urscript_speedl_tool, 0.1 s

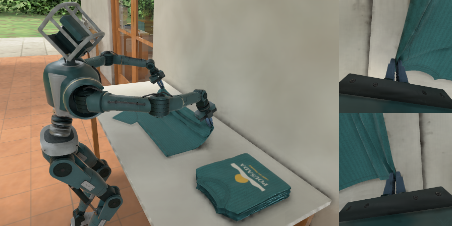R 264 625 1141, 42 88 23, 78 -47 40, 5. L -20 627 1686, 43 88 21, -77 48 -41, 6. Base. Camera 757, 3 45 89, 100 -6 0

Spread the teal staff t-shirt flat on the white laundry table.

speedl(in_tool([0.001, 0.012, 0.094, -0.12, 0.00, -0.01]), a=5) # right
rq_move(239) # right
speedl(in_tool([0.000, -0.014, 0.090, 0.10, 0.00, -0.05]), a=5) # left
rq_move(238) # left
set_base([0.000, 0.000, 0.00])
